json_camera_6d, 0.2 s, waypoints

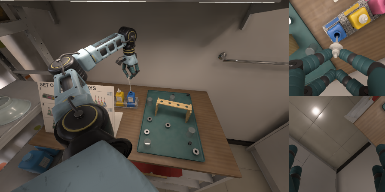R 505 157 201, 0 73 68, -58 -56 60, 112, tips 19 -66 131, 19 66 131, -19 66 131, -19 -66 131. L -79 -126 670, 0 74 68, -77 -43 47, 6, tips 18 10 130, 19 -13 130, -19 -7 131, -19 4 131. Base. Head 55 43. Camera 607, 0 -73 -68
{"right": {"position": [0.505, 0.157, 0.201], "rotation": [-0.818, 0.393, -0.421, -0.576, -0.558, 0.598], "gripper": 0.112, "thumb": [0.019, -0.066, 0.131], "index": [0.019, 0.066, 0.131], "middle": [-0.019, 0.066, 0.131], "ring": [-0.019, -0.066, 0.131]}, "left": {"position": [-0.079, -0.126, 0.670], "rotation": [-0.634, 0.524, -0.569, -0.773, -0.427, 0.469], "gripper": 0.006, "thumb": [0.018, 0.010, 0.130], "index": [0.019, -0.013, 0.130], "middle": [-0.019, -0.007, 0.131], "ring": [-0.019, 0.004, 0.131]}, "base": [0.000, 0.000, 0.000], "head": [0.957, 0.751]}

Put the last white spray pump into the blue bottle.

{"right": {"position": [0.505, 0.156, 0.202], "rotation": [-0.818, 0.393, -0.421, -0.576, -0.557, 0.598], "gripper": 0.112, "thumb": [0.019, -0.066, 0.131], "index": [0.019, 0.066, 0.131], "middle": [-0.019, 0.066, 0.131], "ring": [-0.019, -0.066, 0.131]}, "left": {"position": [-0.079, -0.105, 0.691], "rotation": [-0.635, 0.516, -0.575, -0.773, -0.422, 0.474], "gripper": 0.000, "thumb": [0.018, 0.001, 0.127], "index": [0.019, 0.001, 0.125], "middle": [-0.019, 0.008, 0.123], "ring": [-0.019, -0.011, 0.123]}, "base": [0.000, 0.000, 0.000], "head": [0.958, 0.751]}
